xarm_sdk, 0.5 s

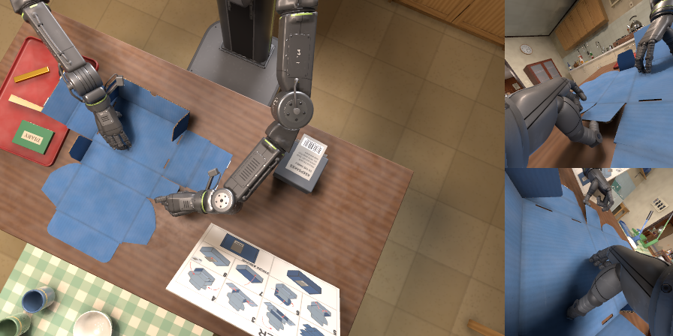R 539 -113 12, 3 2 -100, 73 68 3, 81, tips 13 -12 103, 18 89 104, 3 89 105, -10 90 102, -23 88 86. L 658 104 30, 4 -56 -83, -57 67 -48, 27, tips 12 -12 90, 13 -67 91, 5 -37 62, -8 -34 56, -18 -33 50. Base. Camera 608 341 1047, -12 -5 -99, -41 91 1
right.set_servo_cartesian([538.7, -113.4, 12.2, 178.2, 0.4, 132.8])
right.set_gripper_position(850)
right.move_thumb(12.5, -11.5, 102.7)
right.move_index(17.6, 89.0, 104.0)
right.move_middle(2.7, 89.4, 104.6)
right.move_ring(-10.5, 89.7, 102.5)
right.move_little(-23.3, 87.7, 85.8)
left.set_servo_cartesian([658.5, 104.0, 30.3, -149.8, -17.0, -149.2])
left.set_gripper_position(283)
left.move_thumb(12.3, -12.5, 90.1)
left.move_index(13.1, -67.0, 91.0)
left.move_middle(5.4, -36.8, 61.8)
left.move_ring(-8.0, -33.6, 55.5)
left.move_little(-17.8, -33.1, 50.3)
base.move(0.0, 0.0, 0.0)

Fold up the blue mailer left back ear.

right.set_servo_cartesian([536.6, -114.1, -0.7, 180.2, -0.2, 133.1])
right.set_gripper_position(761)
right.move_thumb(14.6, -2.9, 104.7)
right.move_index(17.6, 88.9, 104.0)
right.move_middle(5.7, 88.7, 107.1)
right.move_little(-23.4, 87.6, 85.9)
left.set_servo_cartesian([657.7, 84.9, 50.4, -148.5, -17.9, -149.6])
left.set_gripper_position(273)
left.move_thumb(17.0, -13.0, 89.5)
left.move_index(12.8, -67.7, 90.9)
left.move_middle(5.5, -36.8, 61.9)
left.move_ring(-8.1, -33.5, 55.5)
left.move_little(-17.6, -32.7, 49.9)
